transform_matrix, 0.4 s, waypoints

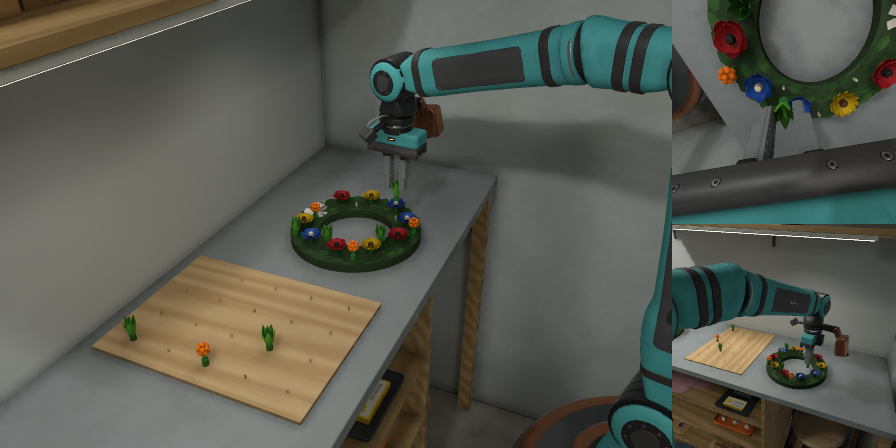R 643 -71 110, 0 0 -100, 100 7 0, 20. Camera 35 915 692, 53 -68 -51, -80 -60 -4
matrix: -0.067 0.998 0.000 0.643 0.998 0.067 0.000 -0.071 0.000 0.000 -1.000 0.110; gripper: 0.020

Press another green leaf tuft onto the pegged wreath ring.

matrix: -0.067 0.998 0.000 0.643 0.998 0.067 0.001 -0.070 0.001 0.000 -1.000 0.077; gripper: 0.000
